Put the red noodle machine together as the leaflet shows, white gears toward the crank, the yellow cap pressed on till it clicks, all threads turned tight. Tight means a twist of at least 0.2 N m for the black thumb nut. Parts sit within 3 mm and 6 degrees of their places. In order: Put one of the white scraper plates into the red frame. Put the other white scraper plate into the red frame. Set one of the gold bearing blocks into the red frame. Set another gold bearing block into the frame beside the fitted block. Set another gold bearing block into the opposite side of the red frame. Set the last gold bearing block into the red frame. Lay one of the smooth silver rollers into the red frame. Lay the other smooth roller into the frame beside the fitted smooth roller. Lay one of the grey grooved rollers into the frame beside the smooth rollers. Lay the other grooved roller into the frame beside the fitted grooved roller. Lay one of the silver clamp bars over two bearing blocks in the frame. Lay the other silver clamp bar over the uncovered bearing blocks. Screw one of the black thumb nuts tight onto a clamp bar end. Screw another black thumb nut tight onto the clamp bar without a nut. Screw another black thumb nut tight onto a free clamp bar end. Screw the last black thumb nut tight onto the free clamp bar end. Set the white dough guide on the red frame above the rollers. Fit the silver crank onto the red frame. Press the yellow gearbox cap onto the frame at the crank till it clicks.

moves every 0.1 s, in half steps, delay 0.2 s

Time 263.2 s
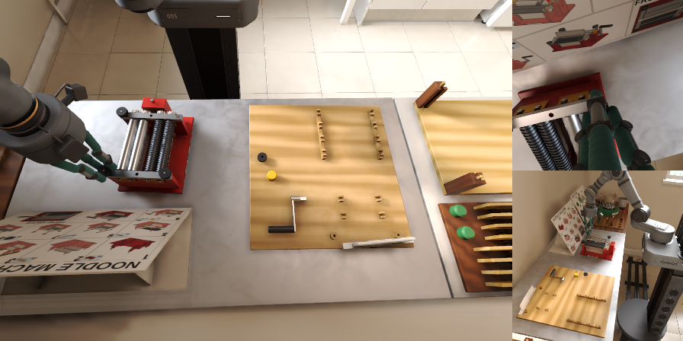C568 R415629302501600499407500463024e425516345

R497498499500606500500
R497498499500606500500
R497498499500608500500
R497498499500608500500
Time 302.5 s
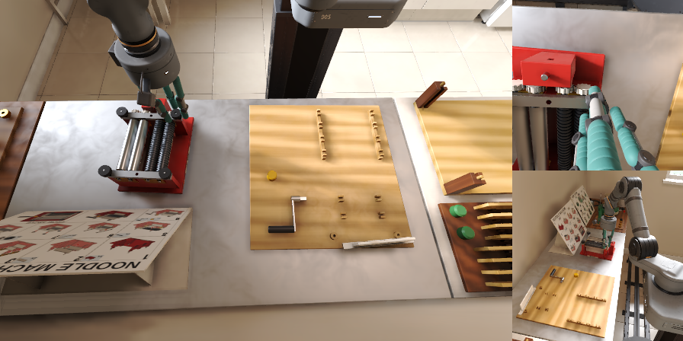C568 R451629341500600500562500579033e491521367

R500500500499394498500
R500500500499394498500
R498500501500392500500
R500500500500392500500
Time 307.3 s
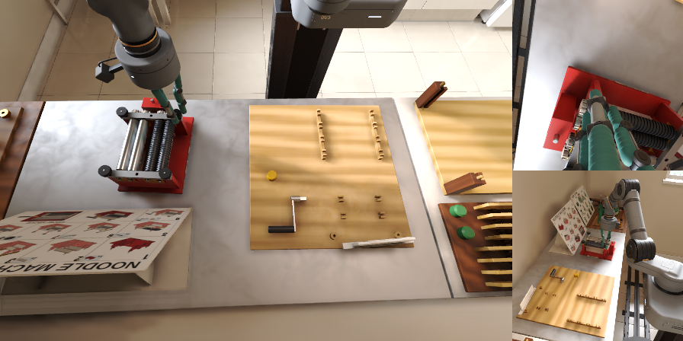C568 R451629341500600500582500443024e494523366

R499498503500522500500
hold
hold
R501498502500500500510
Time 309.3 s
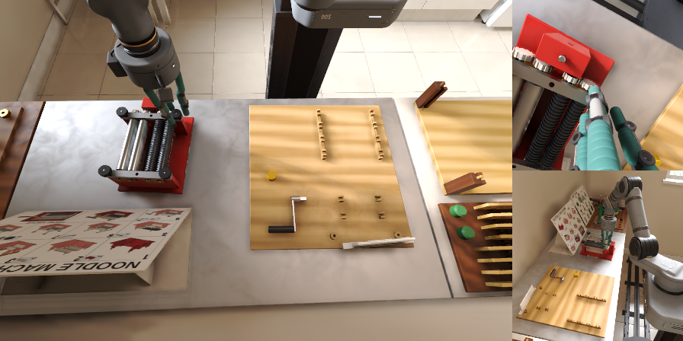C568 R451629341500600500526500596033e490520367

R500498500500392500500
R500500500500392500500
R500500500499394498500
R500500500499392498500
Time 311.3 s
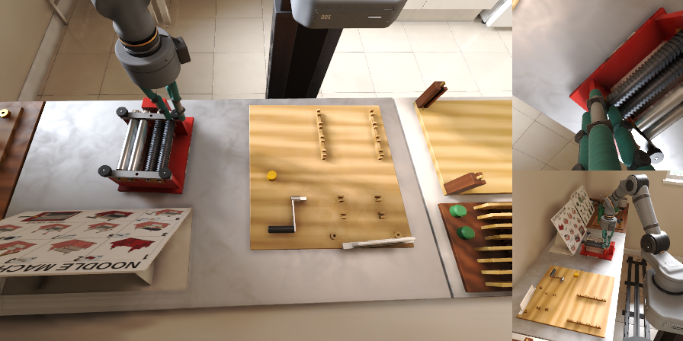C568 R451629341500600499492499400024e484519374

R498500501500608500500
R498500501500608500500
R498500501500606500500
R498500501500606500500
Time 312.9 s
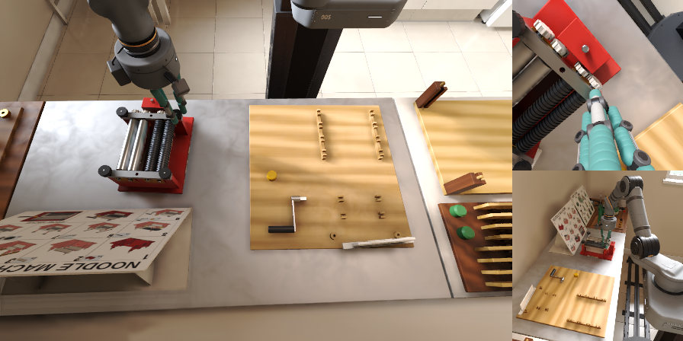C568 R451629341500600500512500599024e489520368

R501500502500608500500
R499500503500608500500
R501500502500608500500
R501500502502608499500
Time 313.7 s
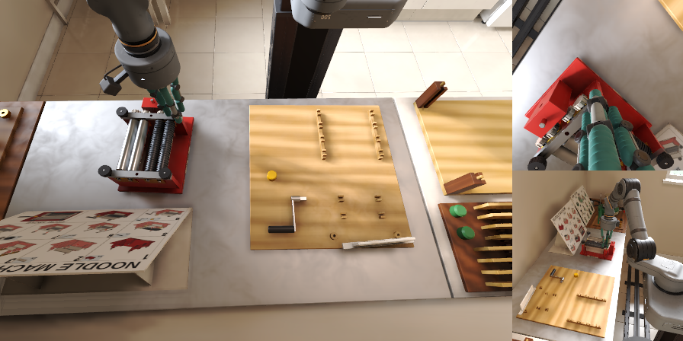C568 R451629341500600500598500481024e493523366

R499498503500600500500
R499498503500562500500
hold
hold
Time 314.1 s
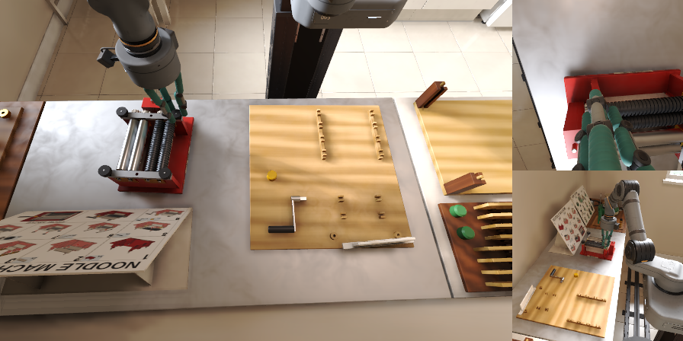C568 R451629341500600499554500416024e495524366

R501498502500500500500
hold
hold
R499498503500500500510
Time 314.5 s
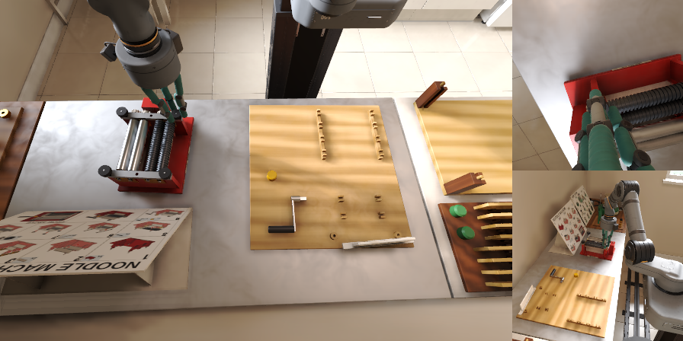C568 R451629341499600499546500411024e495524365

R499498503500492500509
R500498500500456500500
R501500497500418500500
R501502497500402500500e488490503
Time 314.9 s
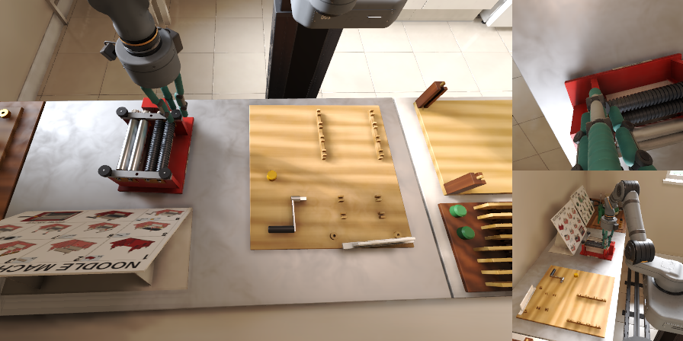C568 R451629342499600499548500412031e495524366

R500500500500398500500
R500500500500398500500
R500500500500398500500
R500500500500398500500
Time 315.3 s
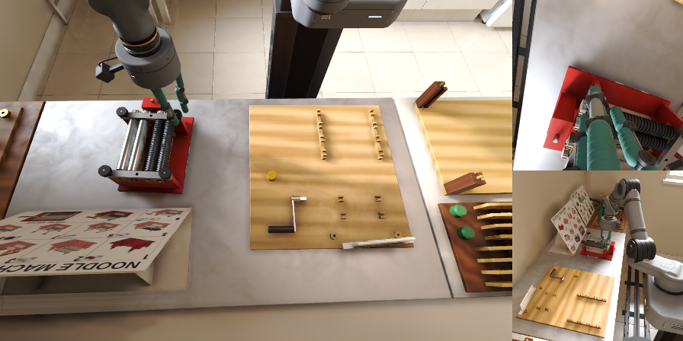C568 R451629342500600499592500462033e493522366

R500500500500400500500
R500500500500400500500
R500500500500400500500
R500500500500398500500
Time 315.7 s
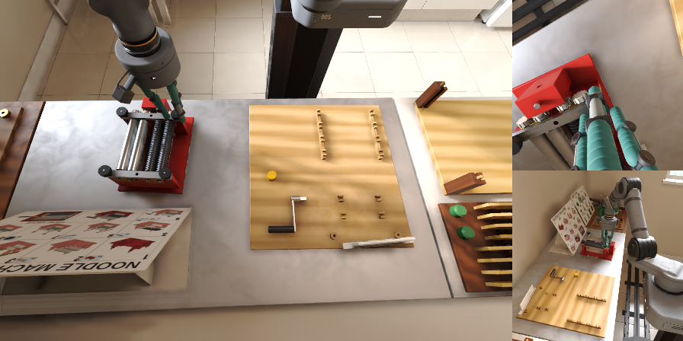C568 R451629342500600500593500537033e492521367

R500500500500398500500
R500500500499400498500
R500500500499400498500
R500500500500398500500
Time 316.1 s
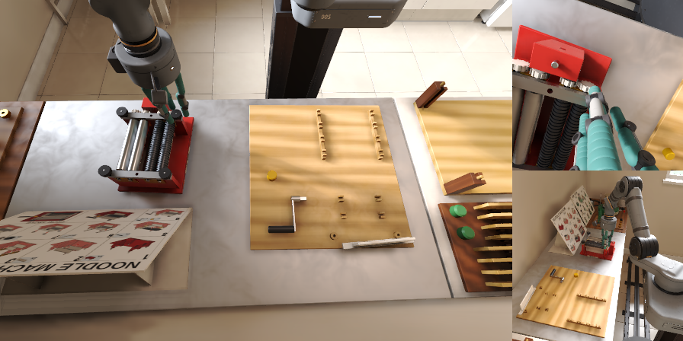C568 R451629342500600500549500587033e490520368

R500500500500398500500
R500498500500400500500
R500500500500400500500
R500500500500398500500
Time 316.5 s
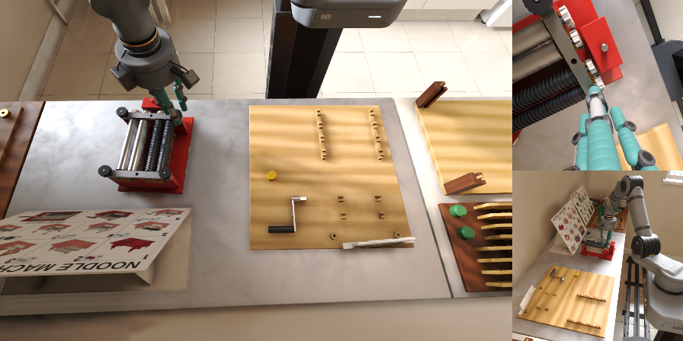C568 R451629341500600500465500594033e489519369

R500500500500406500483
R500500500500442500500
hold
hold
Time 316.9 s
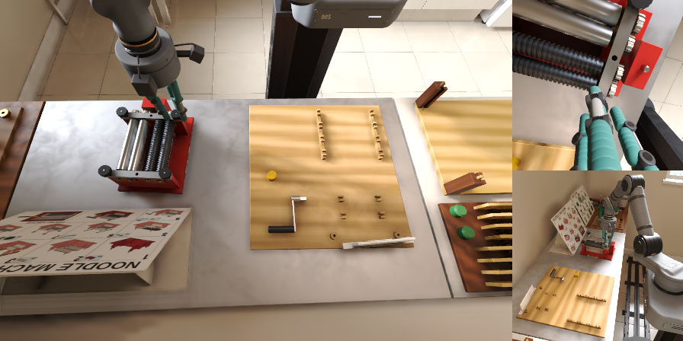C568 R451629341500600500410500545033e487519370

R499500503500510500500
R499500503500546500500
R499500503500586500500
R501500502500604500500
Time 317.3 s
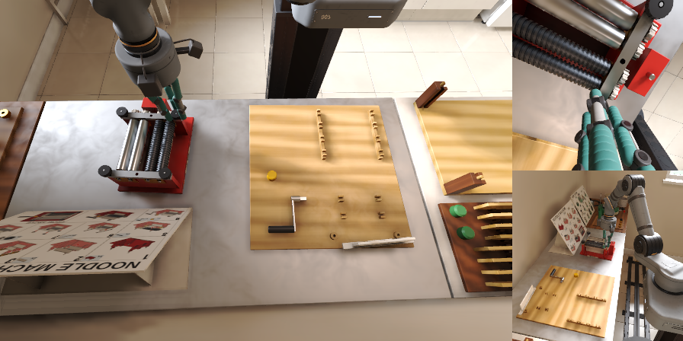C568 R451629341499600500408500539024e487519370

R501500502499608498500
R499500503499606498500
R499500503500606500500
R501500502502608499500
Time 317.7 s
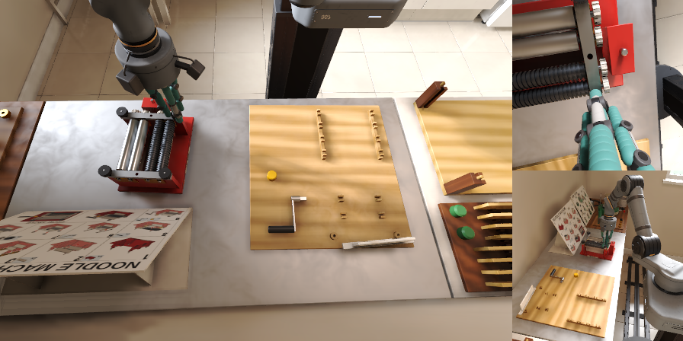C568 R451629341500600500456500590024e489519369

R501500502502606499500
R501500502500606500500
R501500502500606500500
R501500502500606500500
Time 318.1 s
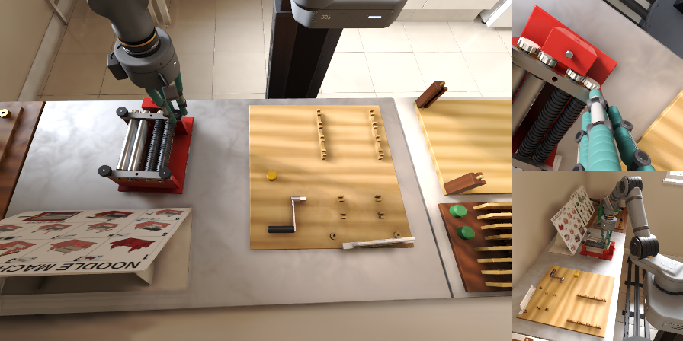C568 R451629341500600500535500594024e490520368

R501500502500606500500
R501500502502606499490
R501500502502606499500
R501500502500606500500e502502499
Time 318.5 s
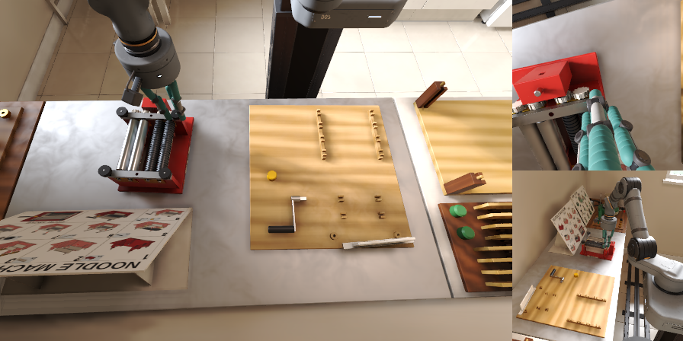C568 R451629341500600499592500540024e492521367

R501500502500600500500
R499500503500564500500
R501500502500526500500
hold
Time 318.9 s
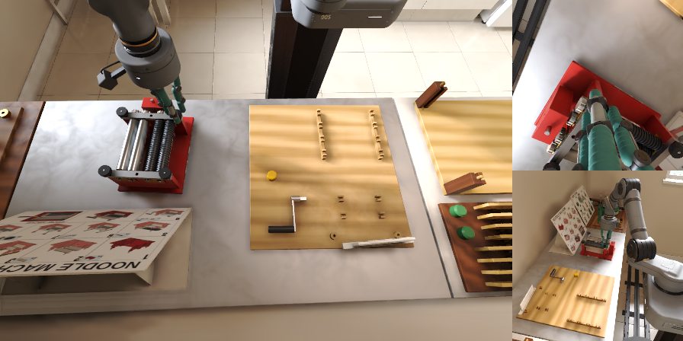C568 R451629341500600499594500465024e493522366

hold
R501500502500520500500
R499500503500534500500
R499500503499526498500
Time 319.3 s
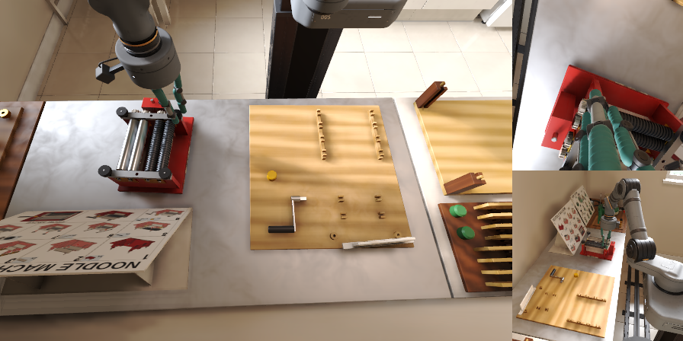C568 R451629341500600499590500456024e493522366

hold
hold
R501500502502504499510
hold
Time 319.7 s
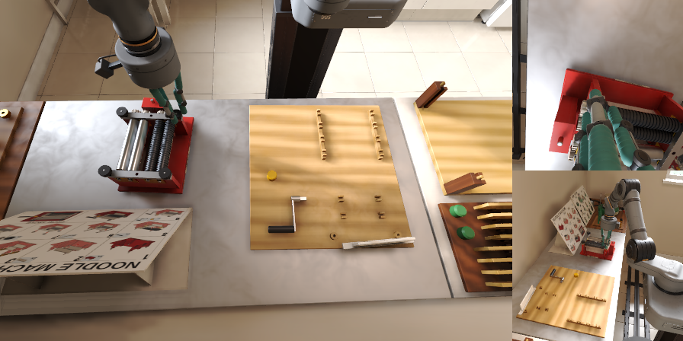C568 R451629341500600499582499443024e493523366

hold
hold
R499496498
R501478497
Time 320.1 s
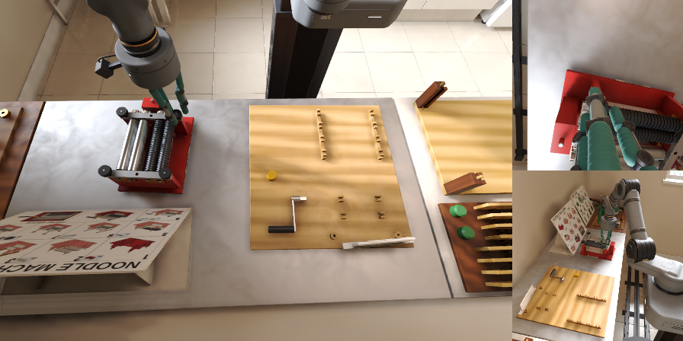C568 R451629342500600500582499442034e493523366

R507462493498498501500
R537470477500490500500
R568486458500480500497
R586498445501476502500
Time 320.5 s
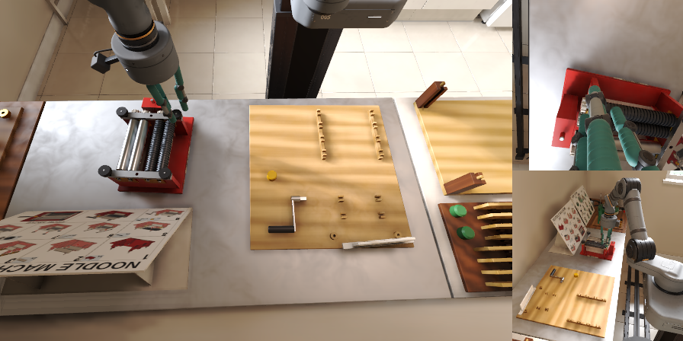C568 R451624341500600499582499442035e495521367

R590502444501474502500
R593502445502474499500
R590502444501474497500
R591502442499474498500
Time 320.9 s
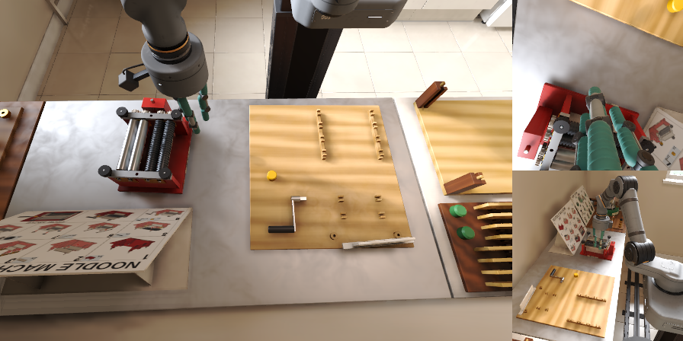C568 R469623330499600499590500457032e508517362

R592502443500474500500
R592502443500476500500
R592502443500474500500
R590502444499474498500
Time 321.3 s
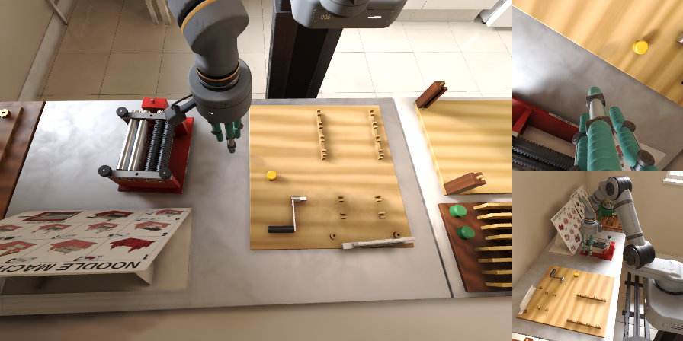C568 R489623318500600500597500476032e520516355

R590502444499476498500
R592502443500476500500
R591502442500474500500
R592504443499474498500
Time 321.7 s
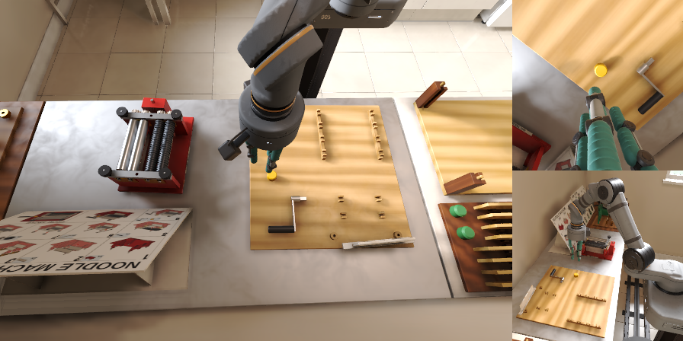C568 R509624306500600500600500495032e532517349

R590502444499474498500
R590502444500474500500
R592502443500474500500
R594504442499474498500
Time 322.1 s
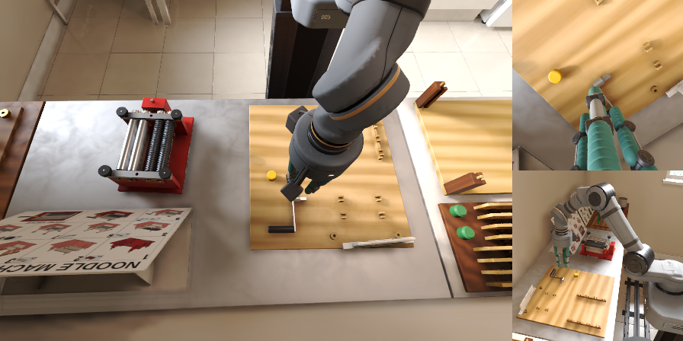C568 R529624293500600500599500514032e543521342

R589504443499474498500
R589502443499476498500
R592502443497476499500
R592504443497474499500
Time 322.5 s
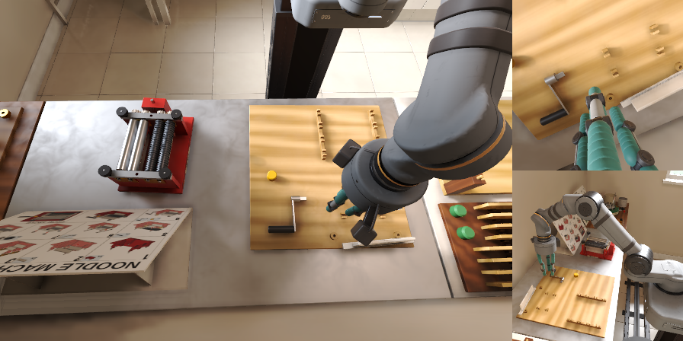C568 R550625281500600501594500534032e554528334

R587504444499474498500
R573514450499480498500
R554524462497484499500
R530524479
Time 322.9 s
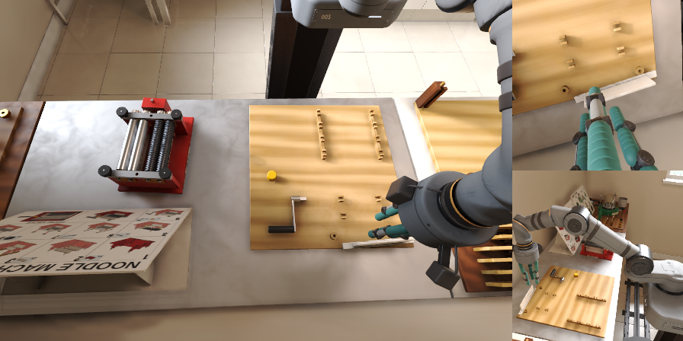C568 R570625269500600501586499551032e564541325

R511516491
R500508496499500498500
hold
hold
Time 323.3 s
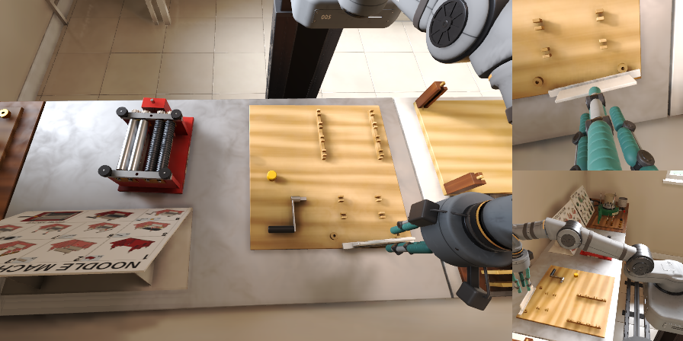C568 R578630264500600500582500557032e569551322

hold
R500520504497500499500
R501542506496500500500
R503550505
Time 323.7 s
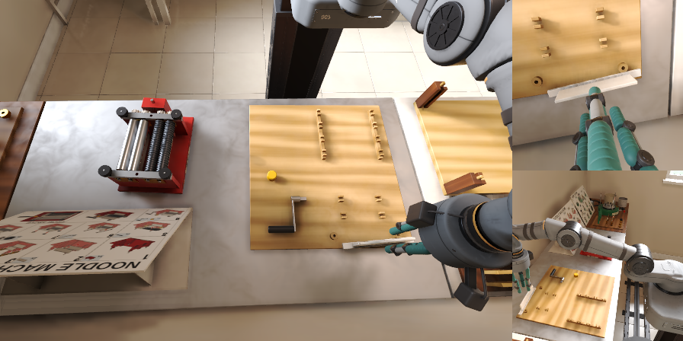C568 R577630264500600500582499558032e568552321

R503546501
R497536499
R498522501
R500510500
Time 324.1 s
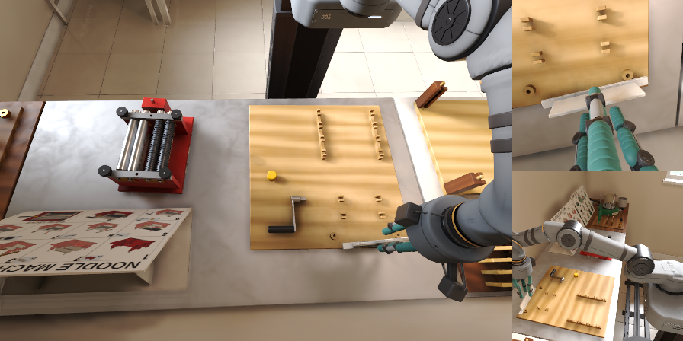C568 R578640265500600499582501558032e569551322

hold
hold
R500500500500500500475
hold
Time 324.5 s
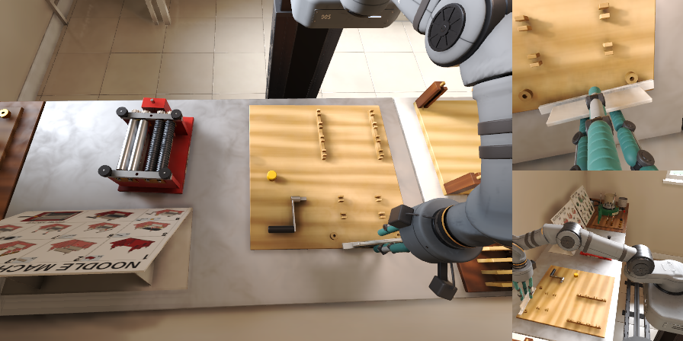C568 R578643265500600498582501558032e569553321

hold
hold
hold
hold
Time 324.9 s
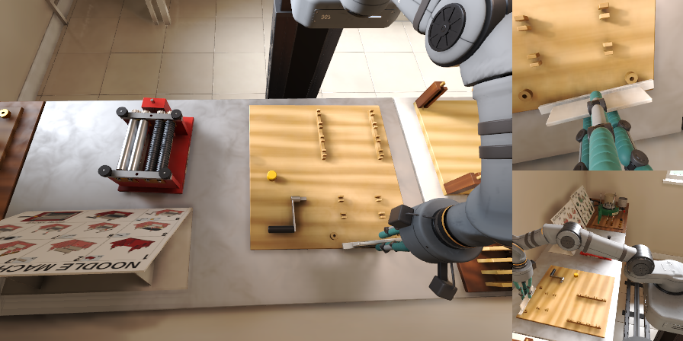C568 R578643265500600498582501558015e569553321

hold
hold
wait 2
R498476501
R492450503500498500500
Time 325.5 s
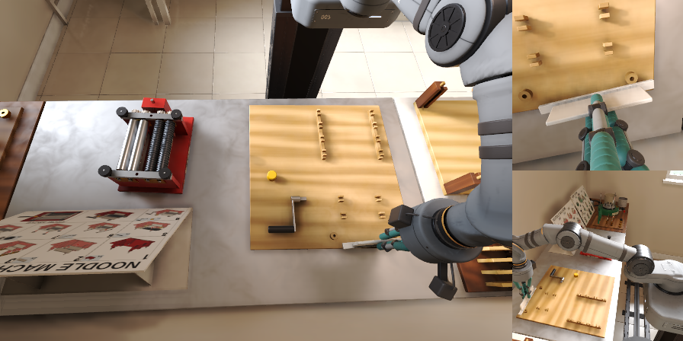C568 R578643265500600498582501558012e569553321

R471434511500492500500
R449432520500484500500
R426444529502480499500
R414460536503476501500
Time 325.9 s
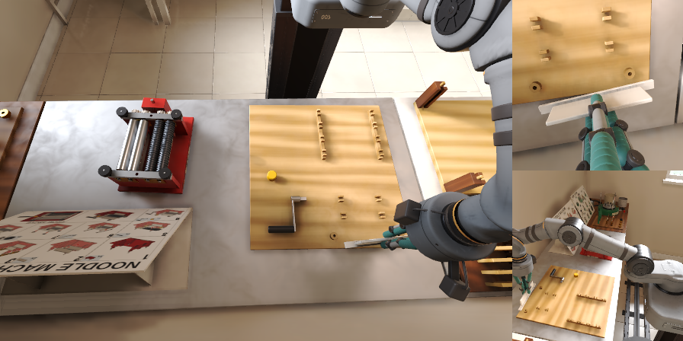C568 R575635265500600498580501560012e568546323

R407476539501474502500
R404484538501472502500
R400488540503472501500
R399490541503472501500
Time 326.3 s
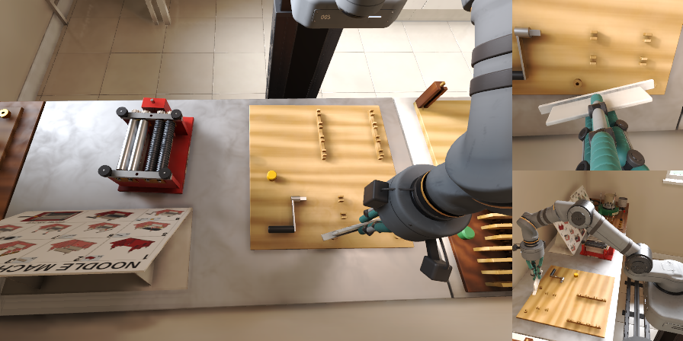C568 R557625273500600498568502573012e557532330

R399490541501472502500
R400490540501470502500
R400490540501470502500
R400490540501472502500
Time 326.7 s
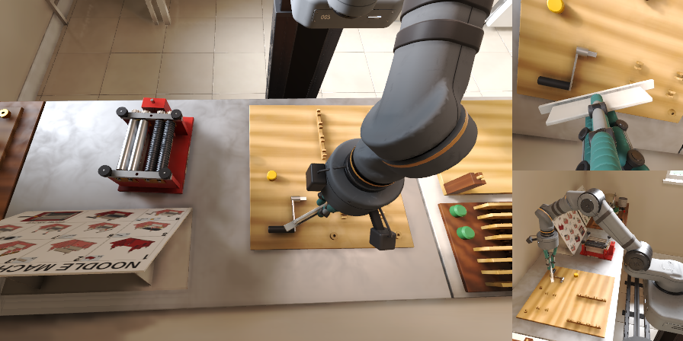C568 R535623281500600498551502586012e543525336

R399490541501472502500
R398490540501470502500
R398492540503470501500
R400492540503472501500
